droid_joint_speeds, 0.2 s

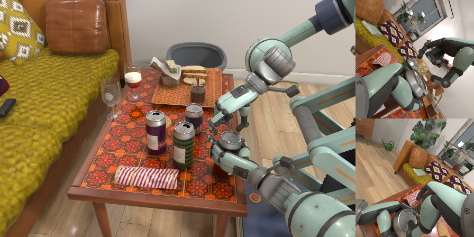R joints 47 17 -71 122 16 -93 56, 433 57 175, 9 2 -100, 91 41 9, 37, tips 15 11 113, 15 83 115, 6 44 74, -10 40 66. L joints 20 44 -73 105 77 27 48, 422 18 116, 14 -99 -1, -99 -14 -1, 51, tips 15 -18 124, 21 -101 125, 4 -67 125, -12 -77 121. Torso joints 174. Camera 508 632 641, 8 -80 -60, -99 -11 1

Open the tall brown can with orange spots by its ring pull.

[0.00, 0.00, 0.00, 0.00, 0.00, 0.00, 0.00, 0.62, 0.000, 0.000, 0.000, 0.000, 0.000, 0.000, 0.000, 0.000, 0.000, 0.000, 0.000, 0.000, 0.00, 0.00, 0.00, 0.00, 0.00, 0.00, 0.00, 0.57, -0.001, -0.051, -0.005, 0.000, 0.028, 0.010, 0.000, -0.005, 0.001, 0.000, -0.019, 0.000, 0.000]
